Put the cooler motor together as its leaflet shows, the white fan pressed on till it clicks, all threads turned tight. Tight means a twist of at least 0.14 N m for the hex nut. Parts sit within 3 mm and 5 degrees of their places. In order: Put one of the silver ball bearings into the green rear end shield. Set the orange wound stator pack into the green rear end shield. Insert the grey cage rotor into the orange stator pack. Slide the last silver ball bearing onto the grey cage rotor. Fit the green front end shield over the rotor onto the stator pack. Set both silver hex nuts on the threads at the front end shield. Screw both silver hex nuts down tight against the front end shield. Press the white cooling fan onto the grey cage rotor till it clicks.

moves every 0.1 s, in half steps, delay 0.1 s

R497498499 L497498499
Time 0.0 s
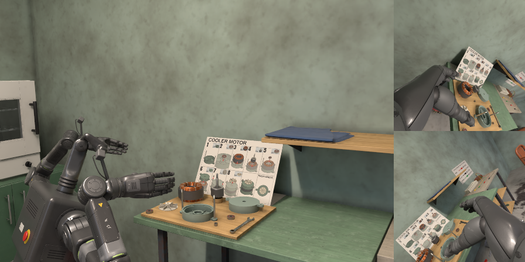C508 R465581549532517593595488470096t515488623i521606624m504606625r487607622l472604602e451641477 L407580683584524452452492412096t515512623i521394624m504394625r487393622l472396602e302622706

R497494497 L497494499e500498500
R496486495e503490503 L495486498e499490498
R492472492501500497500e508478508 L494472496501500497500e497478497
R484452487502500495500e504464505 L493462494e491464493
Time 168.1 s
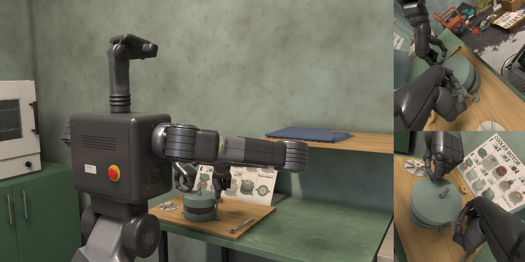C508 R519621615500600500501500600002t517534606i519557609m506545563r490541557l479541551e570562530 L485621636500600500425500566002t519467607i519443609m507456563r490458556l478459551e392577653

R499498498500506500500 L498500496500506500500
R499498498500508500500 L498500496500506500500
R500498500500508500500 L498500496500506500500
R500498500500506500500 L498500496501508502500
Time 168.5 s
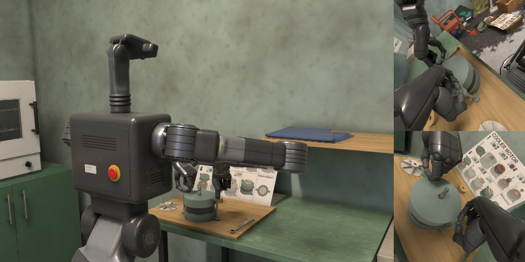C508 R519621614500600500505500600002t517534606i519557609m506545563r490542556l478542551e569562530 L485621635501600500427500568002t520467607i519443609m507455563r490458556l478459551e393577653

R500498500500506500500 L499500498501508502500
R499498498500506500500 L499500498500508500500
R499498498500508500500 L499500498500506500500
L498500496500506500500
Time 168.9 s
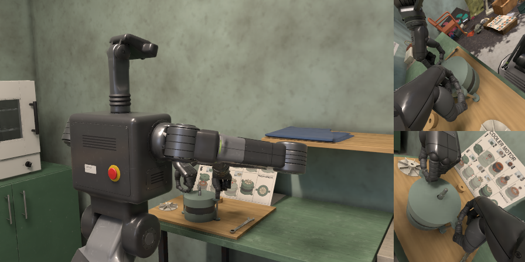C508 R519621614500600501509499600002t517534606i519557609m506545563r490542556l478542551e569563531 L485621635500600500430500572003t520467607i519443609m507455563r490458556l478459551e394577653

R500498500500508500500 L498500496500508500500
R500498500500514500500 L498500496500514500500
R500498500500520500500 L498500496500520500500
R499498498500528500500 L498500496500528500500e521494504
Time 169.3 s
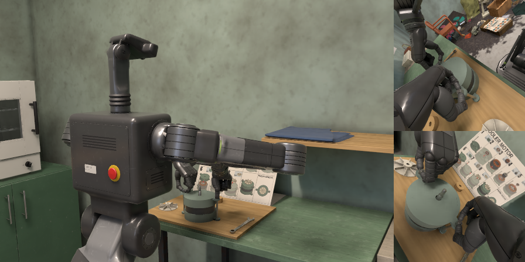C508 R519621614500600501516499599002t516534606i519557609m506545563r490542556l478542551e569564531 L486621635500600500435500576003t520467607i519443609m507455563r490458556l478459551e395577653

R499498498500530500500 L498500496500530500500
R499498498499522498500 L497500497500522500500
L497500497500512500500t498481488i505521484r500499500l500499500
hold
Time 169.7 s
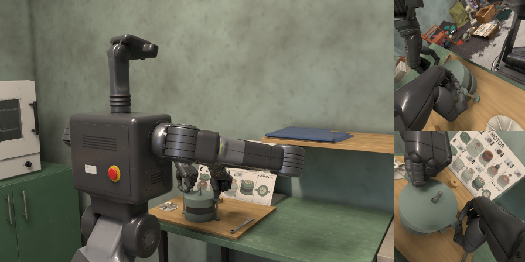C508 R519621614500600501530499595002t516534607i519558609m506545563r490542556l478542551e568566534 L486621635501600500447500585003t521467607i518443609m507455563r490458556l478459551e399576653

R500500500500502500500
hold
hold
Rt503513493i502486491r500501500 Lt497487492i503515490
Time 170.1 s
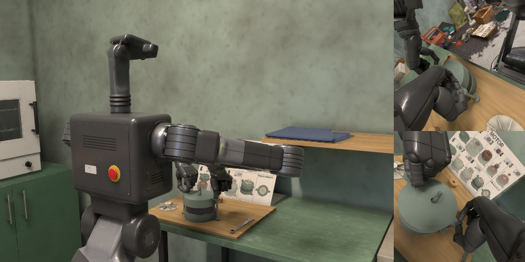C508 R519621614500600501531499595002t516534607i519557609m506545563r490542556l478542551e568566535 L486621635501600500447500585003t521467607i518443609m507455563r490457556l478458551e399576653

Rt501503498i501496498r500501500 Lt499497498i501504498
Rt499499500i499501500r500499500 Lt500501500i500499500
Rt499498500i498502500r500499500 Lt500502500
R497498499t499497500i499503500 Lt500503500i499498500
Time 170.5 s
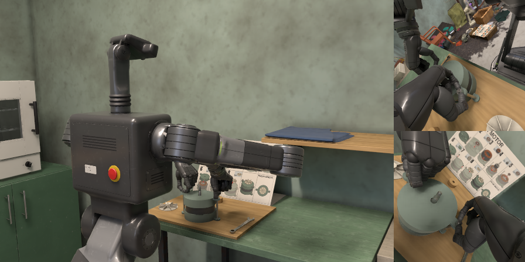C508 R519621614500600501531499595003t516533607i519558609m506545563r490542556l478542551e568566535 L485621635500600500448500585004t521468607i518442609m507455563r490457556l478458551e399576653

Rt500497500i499503500 Lt500503500i500498500
Rt500494500i499508499m500499503r500499502l500499501 Lt499506501i499491499m500501503r500501502l500501501
Rt501496500i499506499m500500506r500499506l500499503 Lt497503500i499490499m500501506r500501504l501502505
Rt501499500m500499507l501498506 Li499493499m500500506l500501503
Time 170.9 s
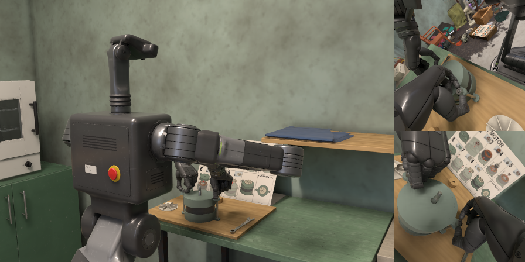C508 R519621614500600501531499595012t516527607i518564608m506544565r490541557l478541551e568566535 L485621635500600500448500585012t521473607i518436608m507456565r490458557l478459552e399576653

Rt501501500m500500506l500500504 Lt498499499i500499499m499500506r500501506l501501505
Rm500500505r500500502l500500502 Li500502500m499500505l501501504
Rr500500502l500500502 Lt499499500r500501505
Rm500500502 Lm500500502r500500502l500501502
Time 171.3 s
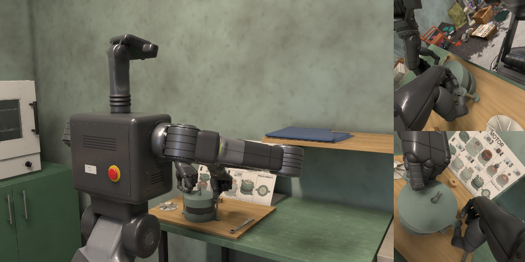C508 R519621614500600501531499595012t517528607i518566608m506544573r490540563l478540556e568566535 L485621635500600500448500585013t518473606i517433608m506456573r490459564l479461558e399576653

Rr500500502 Li500501500r500500502
Rr500500502l500500502
Lm500500501
Rr500500501 L499498498500482500500
L499498498500458500500
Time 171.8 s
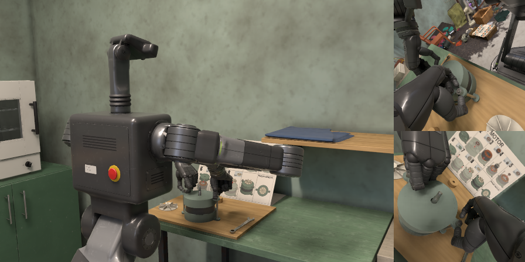C508 R519621614500600501531499595012t517528607i518566608m506544574r490540565l478540559e568566535 L485621635500600500447500585012t518472607i517434608m506457574r490460566l478461559e399576653

Rl501499501 L497498497500440500500
L495498498500436500500
L497496499500452500500
L497498499500474500500
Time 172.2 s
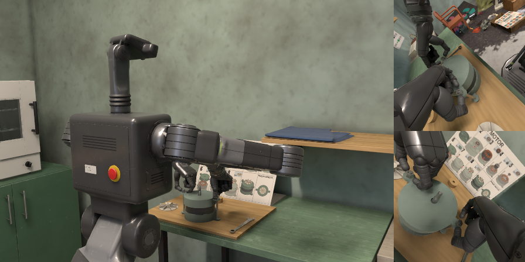C508 R519621614500600501531499595012t517528607i518566608m506544574r490540566l479539560e568566535 L485621635500600500420500560012t518472607i517434608m506457574r490460566l478461559e392576653

hold
hold
hold
R499498498500478500500t501504500i501496500e504484490 L499498498500502500500t500496500i501504500
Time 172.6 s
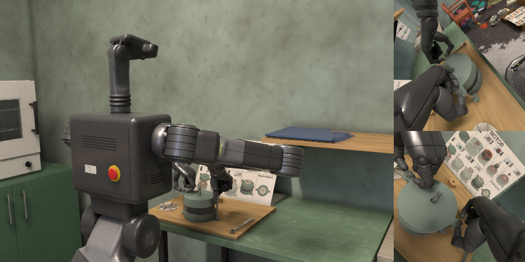C508 R519621614500600501531499595012t517528607i518566608m506544574r490540566l479539560e568566535 L485621635500600500416500555012t518472607i517434608m506457574r490460566l478461559e389577653

R497498499500460500500t501505500i501495500 L499498498500504500500t500495500i501505500
R499498498500466500500i500495500 L499498498500506500500i501505500
Ri500495500 L499498498500506500500i500505500
R499498498500500500500i500495500 L499498498500506500500t500503500i500505500
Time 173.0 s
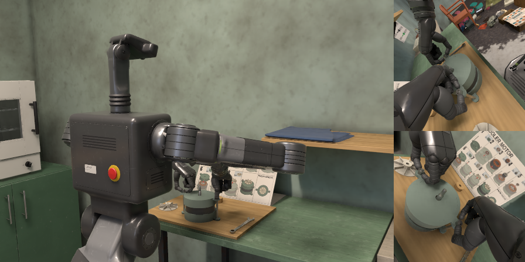C508 R519621614500600500513500599005t518532607i518561608m506544574r490540566l479539560e569563532 L485621635500600500418500557005t517468607i518439608m506457574r490460566l478461559e390576652

R499498498500508500500t500502500i501495500 L499498498500506500500i500505500
R499498498500518500500t500498500i500499500 L499498498500516500500i501505500
R499498498500528500500t500506496i501493496m500500499r500500499l500500499 L499498498500528500500t500500499i500501499
R499498498500534500500t502514492i503487491m500500497r500500497l500500497 L499498498500534500500t501491496i502507495m500500498r500500498l501499499
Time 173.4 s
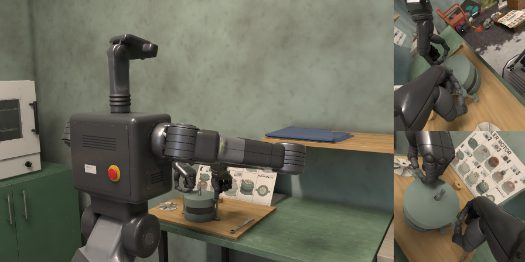C508 R519621614500600500520500598004t518532607i518558608m506544574r490540566l479539560e569564532 L485621635500600500422500563006t517471607i519443609m506457574r490460566l478461559e391577653

R498498496500532500500t502519489i504482487l501500497 L499498498500532500500t502484492i503514490m500500497r500500497l501499498
R498498496500522500500m500500497r500500497 L499496498502522499500t502480490i504518487m500500497l501499497
R499498498500514500500t503520489i504480487m500500497r500500497l501501497 L498498496502514499500m500500497r500500497
R499498498500508500500m500500497 L498498496500508500500t502480489i505520486m500500497r500500497l501500498
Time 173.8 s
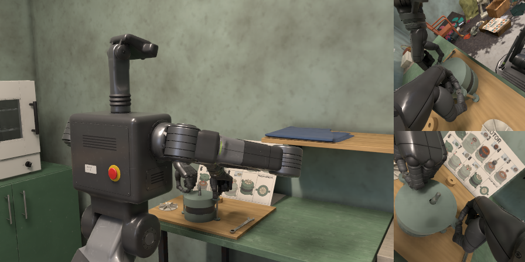C508 R519621614500600500538500593002t517534606i519558608m506544570r491540562l479539557e567566536 L485621635500600500435500576002t518467606i518443608m506456571r490460563l479460557e395577653

R499498498500506500500t503520488i504480486m500500497r500500497l500500498 L498498496500506500500m500500497r500500497l500500498
R499500498500506500500m500500497r499500497l500500498 L498498496500506500500m500500497r500500497l500500498
R499500498500506500500 L498500496500506500500
R499500498500506500500m500500497r500501498l500501498 L498500496500506500500t501481488m500500497r500499497l500499498
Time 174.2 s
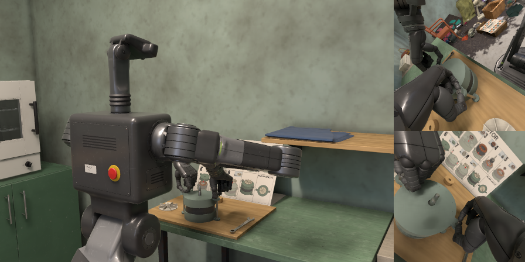C508 R519621614500600501541500591002t517533607i519558609m507544566r490540559l479540554e567567537 L485621635500600500438500578002t518467607i518443609m506456567r490460560l479460554e396577653

R499500498500506500500 L498500496500506500500
R499500498500506500500 L498500496500506500500m500500497r500499498l500499498
R499500498500506500500t504520488m500501498r499501499l500501499 L498500496500506500500
R501500497500506500500 L498500496500508500500m500499498r500499499l500499499
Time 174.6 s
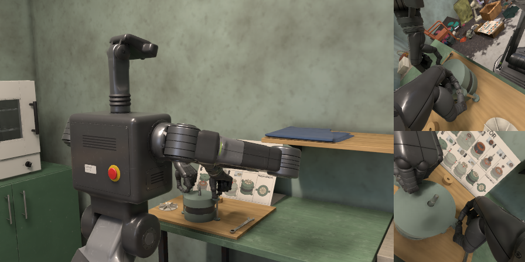C508 R519621614500600501545499590002t516534607i519558609m507544564r490541557l479540552e566568537 L485621635500600500441500581002t519467607i518443609m506456564r490459557l478459552e397577653

R501500497498508501500e498494510
Rr500501499l500501499e498494510 L498500496501506502500
R500500500499506498500 L499500498501506502500r499499499e508492503
R499500498500506500500 L499500498500508500500
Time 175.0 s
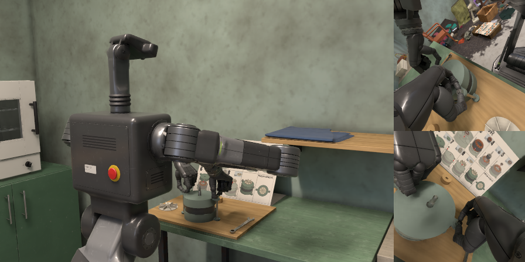C508 R519621614500600500548500588003t516533607i519558609m507545562r490542556l478542551e566567539 L485621635500600500444500583003t519467607i518443609m506455563r490458557l478458551e398577653

R501500497500508500500 L499500498500508500500
R501500497500508500500 L499500498500508500500
L498500496500506500500
R502500499500506500500 L498500496500506500500
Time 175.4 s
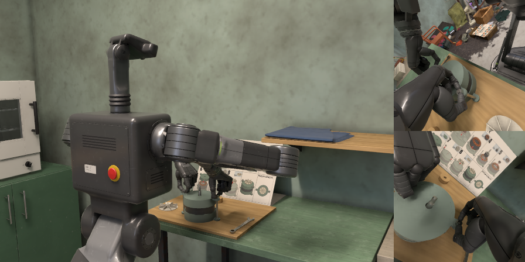C508 R519621614500600500552500586003t516533607i519558609m507545562r490542556l478542551e566567540 L485621635500600500448500585003t519467607i518443609m506455563r489457556l478458551e399576653

R502500499500508500500 L498500496500508500500
R502500499500514500500 L498500496500512500500
R501498497500520500500 L498500496500518500500
R501500497500528500500 L498500496500528500500t499481488i505521484
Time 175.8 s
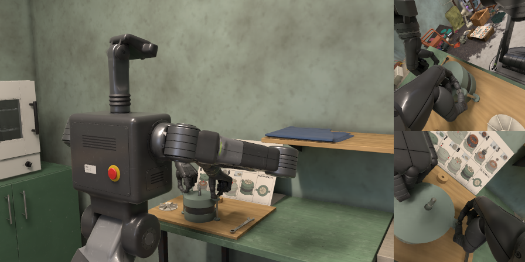C508 R519621614500600501556500583003t516533607i519558609m507545562r490542556l478542551e565568541 L485621635501600500452500588003t520467607i518443609m506455563r489457556l478458551e400576653

R501500497500530500500 L498500496501532502500
R500500500499522498500 L498500496501524502500
R500500500499512498500
hold
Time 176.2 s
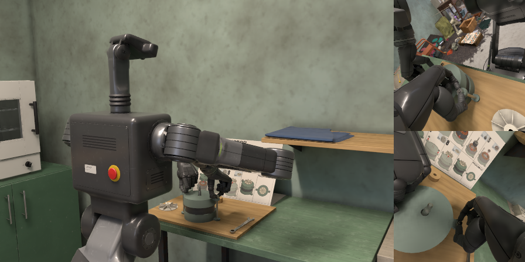C508 R519621614500600500568500573003t515533607i519558609m507545562r490542556l478542551e563570544 L485621635500600500467500594003t520467607i518443609m506455563r489457556l478458551e405576653

Rt506520488r500501500
hold
Rt503511495i502489494 Lt499490494i503512493
Rt499500500i500499500r500499500 Lt500499500i500501500
Rt500499500i500501500 Lt500501500i498499500
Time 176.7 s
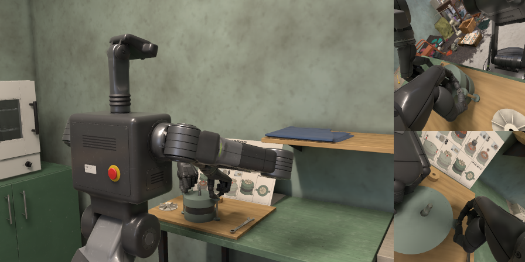C508 R519621614500600500569499572003t516533607i519558609m507545562r490543556l478542551e563571545 L485621634500600500468500595003t520467607i521442609m506455563r489457556l478458551e405576653

Rt500498500i499502500 Lt500502500i495498500
Rt501497500i500503500 Lt500503500i498498500
Rt501497500i500503500 Lt500503500i499497500
Rt501493500i499507499m500499504r500499504l500498503 Lt499507501i498491499m500501504r500501502l501502502
